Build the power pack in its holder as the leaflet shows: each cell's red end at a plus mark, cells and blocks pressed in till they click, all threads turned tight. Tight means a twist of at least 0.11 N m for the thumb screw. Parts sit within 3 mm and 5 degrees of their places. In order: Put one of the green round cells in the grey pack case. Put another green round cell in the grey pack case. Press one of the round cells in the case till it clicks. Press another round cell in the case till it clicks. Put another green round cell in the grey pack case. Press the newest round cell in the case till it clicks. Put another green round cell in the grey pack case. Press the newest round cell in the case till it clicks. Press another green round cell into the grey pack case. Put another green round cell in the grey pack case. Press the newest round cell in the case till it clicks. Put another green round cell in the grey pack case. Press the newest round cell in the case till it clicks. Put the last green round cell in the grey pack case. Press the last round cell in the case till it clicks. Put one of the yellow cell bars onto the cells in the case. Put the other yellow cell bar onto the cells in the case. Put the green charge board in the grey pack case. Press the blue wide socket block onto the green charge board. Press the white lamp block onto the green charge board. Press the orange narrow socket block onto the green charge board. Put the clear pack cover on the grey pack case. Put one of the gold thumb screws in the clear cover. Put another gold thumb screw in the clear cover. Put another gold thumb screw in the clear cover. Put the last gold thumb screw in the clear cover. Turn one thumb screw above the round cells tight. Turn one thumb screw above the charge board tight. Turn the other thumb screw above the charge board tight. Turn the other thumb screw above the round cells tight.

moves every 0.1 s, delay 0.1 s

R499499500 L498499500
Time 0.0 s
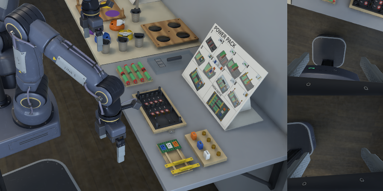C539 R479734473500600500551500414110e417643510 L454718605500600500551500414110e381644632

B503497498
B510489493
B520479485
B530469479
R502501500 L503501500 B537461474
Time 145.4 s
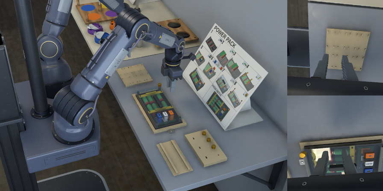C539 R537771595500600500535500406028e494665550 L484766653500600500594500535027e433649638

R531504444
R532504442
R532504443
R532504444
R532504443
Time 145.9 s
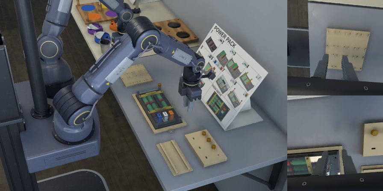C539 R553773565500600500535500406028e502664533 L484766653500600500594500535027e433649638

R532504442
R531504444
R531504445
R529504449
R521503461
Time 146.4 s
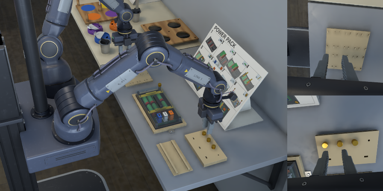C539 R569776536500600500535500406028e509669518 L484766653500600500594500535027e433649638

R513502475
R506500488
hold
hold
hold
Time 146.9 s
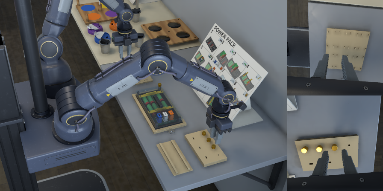C539 R574777526500600500535500406028e512672512 L484766653500600500594500535027e433649638

hold
hold
R499499501
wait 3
R499505500
R498511500
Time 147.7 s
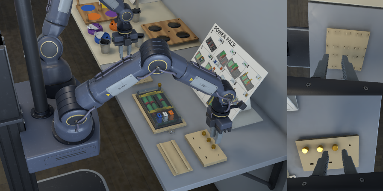C539 R574776527500600500535500406028e512672512 L484766653500600500594500535027e433649638

R498517500
R498520500
R499518500
R499514499500500500472
R499507499
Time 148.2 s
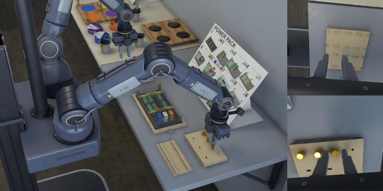C539 R574785527500600500535500406028e515676513 L484766653500600500594500535027e433649638

hold
hold
hold
hold
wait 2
R499489500
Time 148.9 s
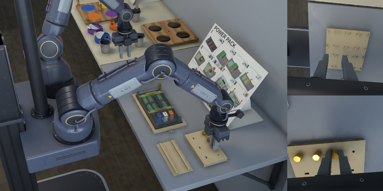C539 R574787527500600500535500406015e516677513 L484766653500600500594500535027e433649638

R499477500
R496461503
R491453508
R478464523
R465482536e479478517
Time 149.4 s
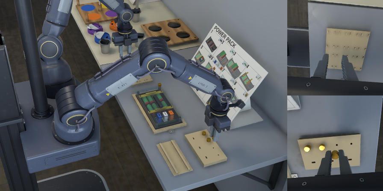C539 R573773528500600500535500406015e510669513 L484766653500600500594500535027e433649638

R456494546500500500500
R452498549
R453499548
R452499550
R452499550
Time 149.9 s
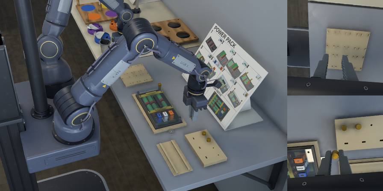C539 R552769551500600500535500406015e499659523 L484766653500600500594500535027e433649638

R452500548
R453500548
R453499548
R453499549
R453499549
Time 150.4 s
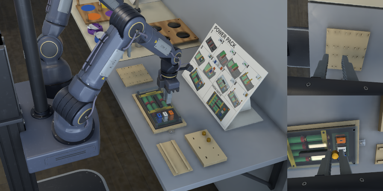C539 R528769578500600500535500406015e489655537 L484766653500600500594500535027e433649638

R452500549
R452500549
R458505543
R466511534
R480517519
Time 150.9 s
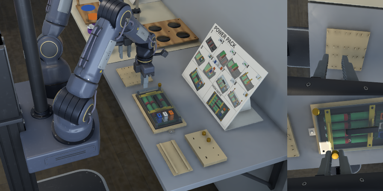C539 R504769604500600499535499406015e478657553 L484766653500600500594500535027e433649638

R493519506
R500513500
R500505498
hold
hold
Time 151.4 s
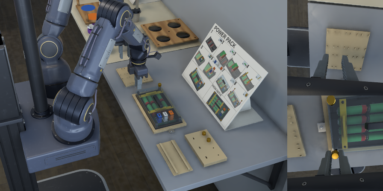C539 R500777609500600500535500406015e477661560 L484766653500600500594500535027e433649638

hold
hold
R500499498
R501499498
hold
hold
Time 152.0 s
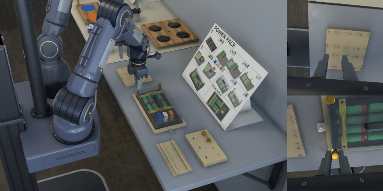C539 R500777609500600500535500406015e477661560 L484766653500600500594500535027e433649638

hold
R499503498
R499507498
R499509498
R499508499
R499505499
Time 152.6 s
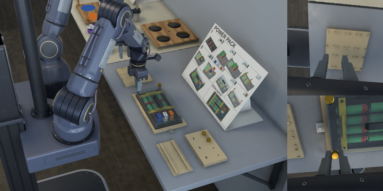C539 R500779608500600500535500406015e478662561 L484766653500600500594500535027e433649638

hold
hold
R500500499500500500513
hold
hold
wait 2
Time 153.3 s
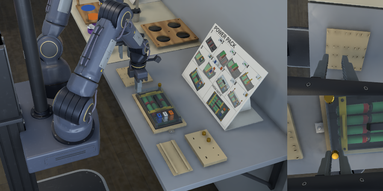C539 R500780608500600500535500406021e478663561 L484766653500600500594500535027e433649638

hold
R499494499
R499486499
R503477495
R510471489
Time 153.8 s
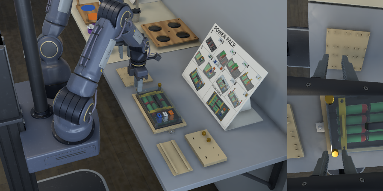C539 R500777608500600500535500406028e478662560 L484766654500600500594500535027e433649638

R521476478
R534489466
R542501457
R544504455
R546504454
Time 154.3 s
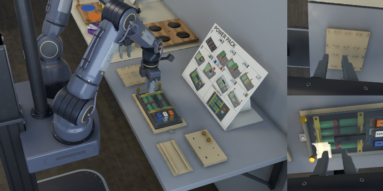C539 R515770593500600500535500406028e483656548 L484766653500600500594500535027e433649638

R545504455
R546505454
R544504455
R545504454
R544504456
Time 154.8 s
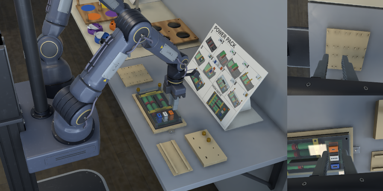C539 R538773569500600500535500406028e495659534 L484766653500600500594500535027e433649638

R546504455
R545505455
R544505455
R542504457
R537503463
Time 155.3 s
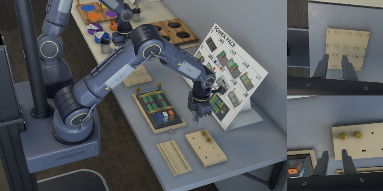C539 R561776546499600500535500406028e506665522 L484766653500600500594500535027e433649638

R526502474
R513501486
R505499494
R500499499
hold
